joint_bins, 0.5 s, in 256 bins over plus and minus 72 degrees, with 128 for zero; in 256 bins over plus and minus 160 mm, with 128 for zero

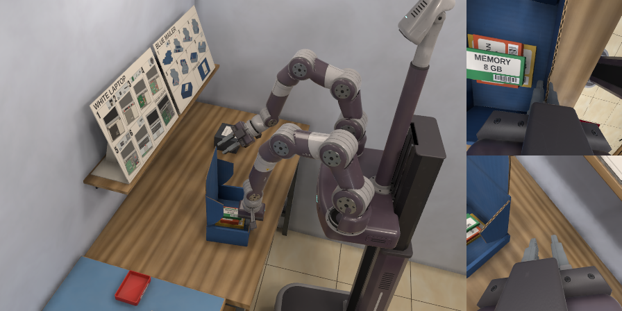R joints 14 18 47 101 -43 -41 -28, 528 -205 998, 75 27 -61, 63 -58 52, 29. L joints -21 28 63 75 41 14 -107, 372 29 828, 0 -17 -99, -100 -2 0, 7. Torso joints 775. Base. Camera 272 1290 2174, 11 -77 -62, -98 -18 4

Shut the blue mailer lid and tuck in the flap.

133 146 83 124 20 123 194 163 128 128 128 128 128 128 128 1 128 128 128 128
